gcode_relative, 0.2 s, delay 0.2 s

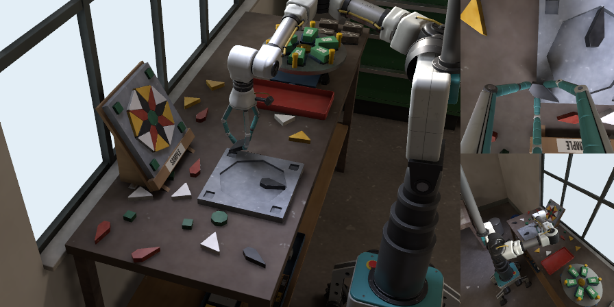R 555 -2 858, 0 0 -100, 47 88 0, 32, tips 0 -22 199, 20 11 199, -20 11 199. Base. Camera 90 1424 1974, 27 -75 -61, -94 -33 -1

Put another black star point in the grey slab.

G91 G1 X-7.0 Y28.1 Z0.2 A0.1 B0.2 C-13.4 S17.3
